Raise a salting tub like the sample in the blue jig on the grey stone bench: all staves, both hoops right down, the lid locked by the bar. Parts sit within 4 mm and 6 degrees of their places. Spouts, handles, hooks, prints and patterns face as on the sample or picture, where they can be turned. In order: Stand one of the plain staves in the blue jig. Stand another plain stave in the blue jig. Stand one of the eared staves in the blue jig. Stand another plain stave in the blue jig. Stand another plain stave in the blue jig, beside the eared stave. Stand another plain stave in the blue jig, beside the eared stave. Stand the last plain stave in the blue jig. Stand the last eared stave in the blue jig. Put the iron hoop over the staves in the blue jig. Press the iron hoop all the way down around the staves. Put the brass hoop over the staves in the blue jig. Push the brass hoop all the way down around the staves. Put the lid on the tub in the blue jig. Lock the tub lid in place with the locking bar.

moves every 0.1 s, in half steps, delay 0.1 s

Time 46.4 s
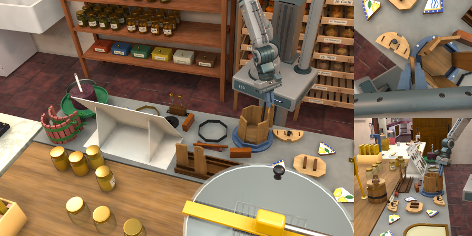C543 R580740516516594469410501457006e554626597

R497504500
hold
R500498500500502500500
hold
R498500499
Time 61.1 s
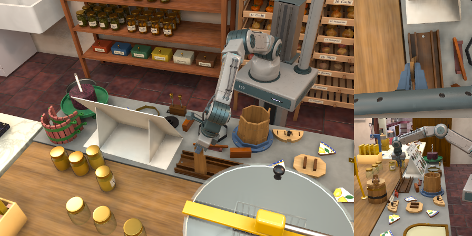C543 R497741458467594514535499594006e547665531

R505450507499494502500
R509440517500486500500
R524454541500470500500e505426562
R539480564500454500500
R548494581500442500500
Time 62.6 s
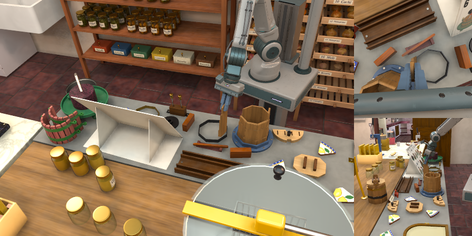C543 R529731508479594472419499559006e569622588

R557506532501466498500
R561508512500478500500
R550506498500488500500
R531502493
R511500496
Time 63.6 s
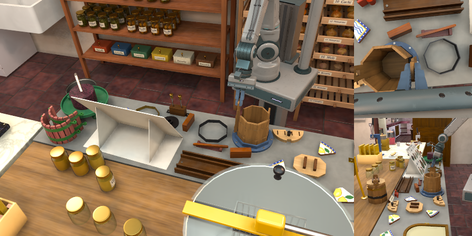C543 R547732514488594468406500535006e586619591

R507510498
R500518500498500499500
R500522500
R501522498
R501520498
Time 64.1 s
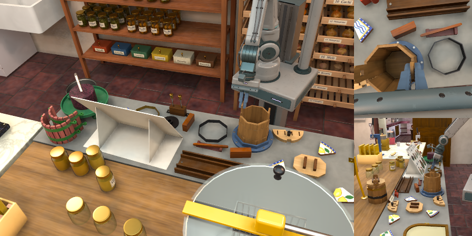C543 R549736513488594467406500535006e579620591

R500514500
R500506500
hold
hold
R500500500500500500526
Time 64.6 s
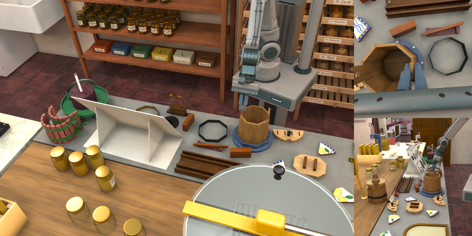C543 R549739513487594467406500535006e577620590

hold
hold
hold
R500492503500496500500
R501476511502492501500
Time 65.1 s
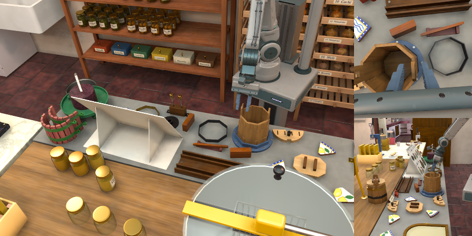C543 R549738513488594467406500534032e577620591

R501470521506488502500
R502474524508484503500
R502478520506482502500
R504476518506482502500
R503484528506478502494
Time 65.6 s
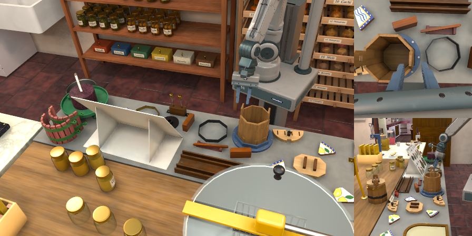C543 R550731519490595471402496520032e599619589

R503512545509466505500
R501544557516456505500
R494566556519454505500
R484572546518458504500
R476564524516462502500
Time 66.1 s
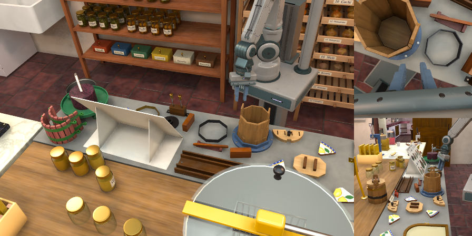C543 R549743532495598481402492482026e584619592

R468558508514466501500e367524492
R460560499514466501500e388532468
R451568497517462501500
R447572497519462502500
R451566497517468501500
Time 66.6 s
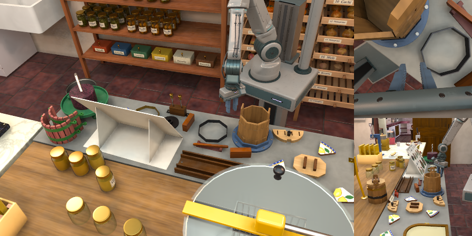C543 R537761533500600495414497449026e551629584

R464548497510478500500
R476530499504490501500
R486518499
hold
R498500499
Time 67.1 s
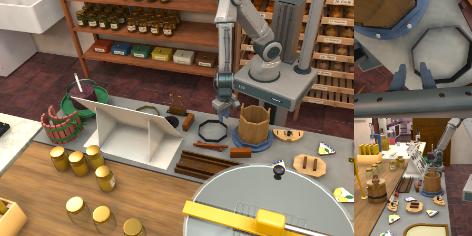C543 R532770532500600500420500441026e542636578

hold
hold
R500512500
R499526502500498500500
R499534502
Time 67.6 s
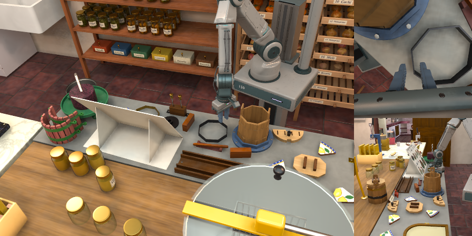C543 R531772532500600500420500440026e540637576

R499534502498498499500
R500524500
R500510500
hold
hold
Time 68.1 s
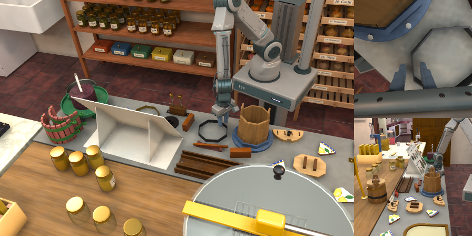C543 R531778532501600500420500439026e538640573

R499500502500500500474
hold
R500500500
hold
R500492500
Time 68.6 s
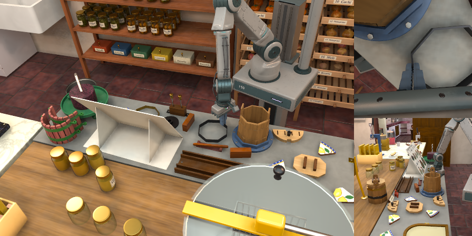C543 R531778533501600500420500439002e538640573

R500480500
R503460500
R507438498
R511416496499502502500
R517404495
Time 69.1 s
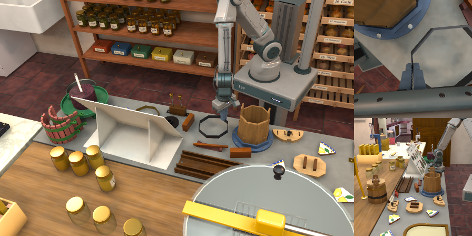C543 R532765532501600500420501440002e544633582

R521400493500502500500
R523400493502504501500
R523400493
R525400491500504500500
R531410489
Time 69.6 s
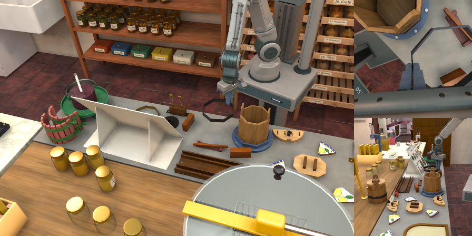C543 R538737530501600500418501442002e568622591

R542426485499506502500
R558450477499510502500
R579476470499512502500
R591492467500512500500
R596498466500514500500
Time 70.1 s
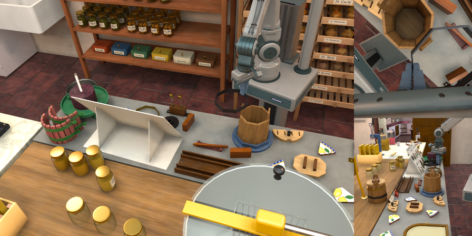C543 R557726524501600501413501450002e588619591

R593498466499514502500
R585498470497512500500
R568498477497508500500
R544498483
R523498490500502500500
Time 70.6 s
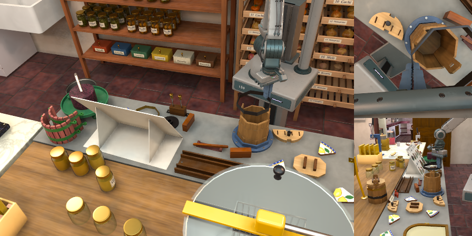C543 R577726517500600500409500458002e589619590

hold
R500500500499500502500
hold
hold
R498504499498500503500
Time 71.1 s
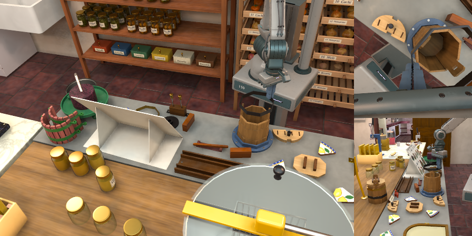C543 R578726516501600500409501459002e588619590

R498512499496500505500
R497526500498498506500e461504492
R497538500e437508484
R496544499498500503500e442510477
R501542498e454510474
